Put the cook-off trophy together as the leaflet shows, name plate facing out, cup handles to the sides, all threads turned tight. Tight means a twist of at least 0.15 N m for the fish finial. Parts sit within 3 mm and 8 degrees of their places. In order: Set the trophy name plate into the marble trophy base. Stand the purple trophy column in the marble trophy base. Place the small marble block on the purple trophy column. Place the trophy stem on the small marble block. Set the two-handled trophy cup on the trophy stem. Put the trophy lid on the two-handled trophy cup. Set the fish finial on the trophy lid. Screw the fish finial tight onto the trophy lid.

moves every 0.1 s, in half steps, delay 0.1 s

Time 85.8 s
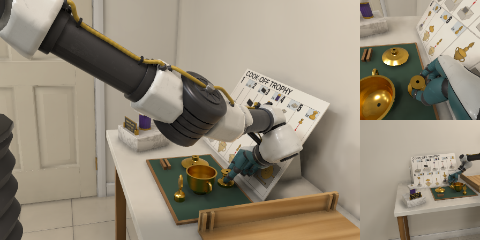C520 R543614463448585510520500598008t515532625i516565626m506544574r490540567l478539559e509542386

Rt502520494i503483494
R495494497t502519494m500500497r500500497l501501497
R497482497m500500497r500500497
R497458497m500500497r500500497l500500498
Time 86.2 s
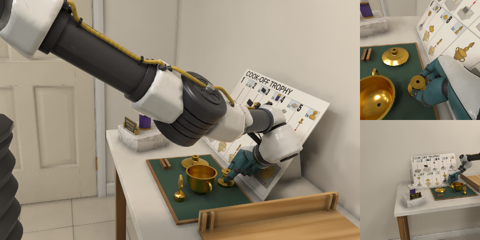C520 R543614463448585510520500598005t515533624i517564625m506544571r490540564l479540557e509542386

R497434497i501483494m500500497r500500497l500500498
R497414497
R491400504m500500497r500500497l500501498
R480396518502498500500
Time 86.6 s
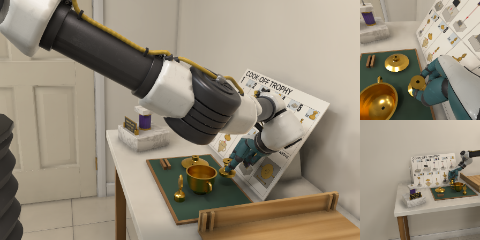C520 R543604463448585510520500598005t515533624i516563625m506544568r490540560l479540554e514536377

R467400536
R455408554500498502500m500500497r500501498l500501498
R449418563500498502500
R446424568
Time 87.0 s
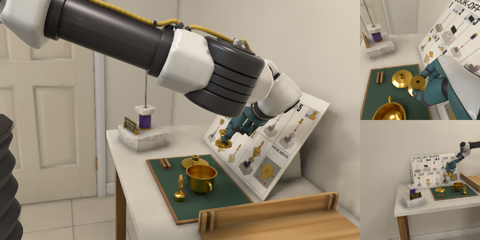C520 R538585469448585510519500598005t515533624i515563625m506544565r490540558l478541553e519524373

R444424568500498500500m500501499r499501499
R442424567500498500500
R440424567
R438426566r500502499
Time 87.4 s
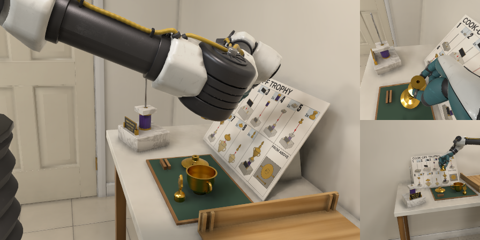C520 R527570483448585509517500599006t515533624i515563625m506545562r490541557l478542551e517529380

R436426566
R434428565502500500500
R434432565
R432434565
